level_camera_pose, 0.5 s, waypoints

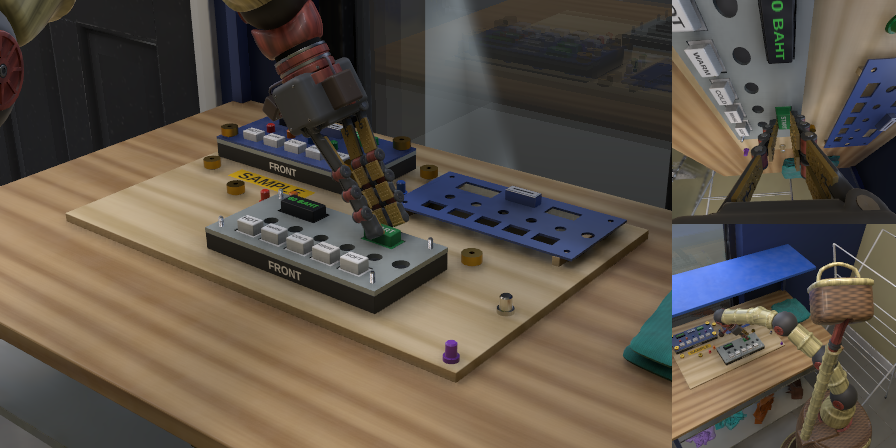R 30 518 1129, 41 85 -32, 66 -3 75, 19. Base. Camera 589, -1 42 91, 100 3 0
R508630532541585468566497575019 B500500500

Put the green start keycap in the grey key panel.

R508630532541585468566497575034
